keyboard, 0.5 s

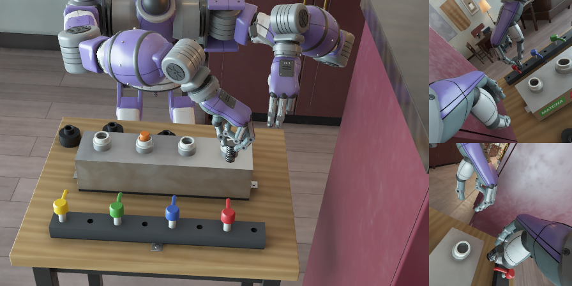R 78 780 974, 1 100 0, 98 -1 -20, 13, tips 15 34 124, 23 61 125, 6 63 125, -10 42 56. L 182 781 1084, 0 100 0, 5 0 100, 37, tips 15 -21 125, 24 -73 126, 6 -73 125, -10 -41 66. Base. Camera 1789, 3 63 78, 100 -5 0

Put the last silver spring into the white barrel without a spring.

R> a105 r14 w40 e5 l1 x13
